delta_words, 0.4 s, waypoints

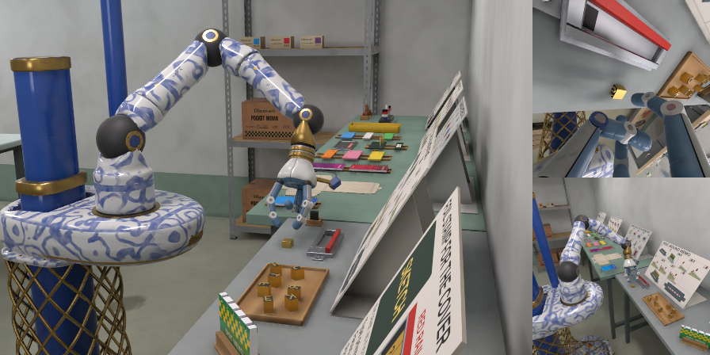R 44 416 1297, -21 86 -46, -35 -50 -79, 36, tips 0 28 103, 22 12 147, -21 12 147. Base. Camera 467, 0 23 97, 100 2 0

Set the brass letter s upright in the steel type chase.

R down 37 away 1 tipnear 1 ccw 3 close 1t500500500i500500500m500500500 B500500500
